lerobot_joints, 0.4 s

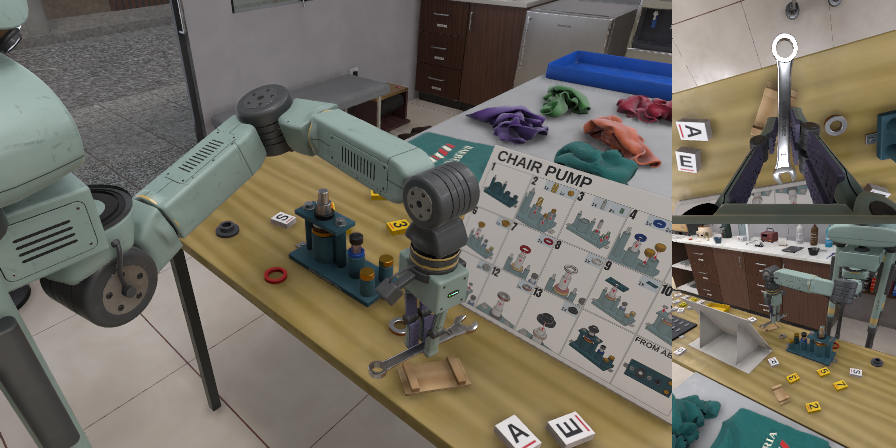R joints -13 108 84 112 71 89 95, 543 -318 69, 0 0 -100, 25 97 0, 16. Torso joints 579. Base. Camera 107 -588 598, 58 61 -54, 71 -70 -2
{"j1.pos": -13.1, "j2.pos": 108.0, "j3.pos": 84.1, "j4.pos": 111.5, "j5.pos": 71.3, "j6.pos": 88.6, "j7.pos": 95.4, "grip.pos": 13, "t1.pos": 579.4, "forward.pos": 0.0, "left.pos": 0.0, "turn_left.pos": 0.0}

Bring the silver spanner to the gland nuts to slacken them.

{"j1.pos": -16.9, "j2.pos": 108.1, "j3.pos": 81.5, "j4.pos": 113.4, "j5.pos": 69.7, "j6.pos": 90.3, "j7.pos": 79.0, "grip.pos": 7, "t1.pos": 579.7, "forward.pos": 0.1, "left.pos": 0.1, "turn_left.pos": 0.0}
